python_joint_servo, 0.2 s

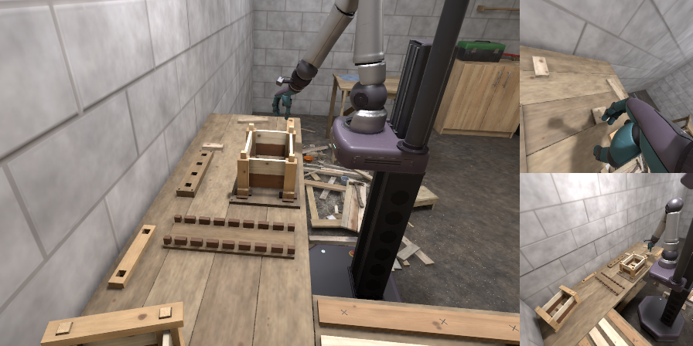R joints 36 12 -3 137 -124 8 134, 339 -235 143, -1 1 -100, 64 -77 -1, 46, tips 15 16 124, 24 77 126, 6 77 125, -10 41 66, -21 40 59. Torso joints 719. Base. Camera 326 1038 606, 7 -86 -51, -100 -9 3
arm.servo_j([0.629, 0.206, -0.050, 2.392, -2.169, 0.139, 2.343])
arm.gripper.move(0.046)
arm.move_thumb(0.015, 0.016, 0.124)
arm.move_index(0.024, 0.077, 0.126)
arm.move_middle(0.006, 0.077, 0.125)
arm.move_ring(-0.010, 0.041, 0.066)
arm.move_little(-0.021, 0.040, 0.059)
torso.move(0.719)
base.move(0.000, 0.000, 0.000)

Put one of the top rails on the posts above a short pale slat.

arm.servo_j([1.084, 0.270, 0.300, 2.355, -2.648, 0.121, 2.588])
arm.move_ring(-0.010, 0.040, 0.065)
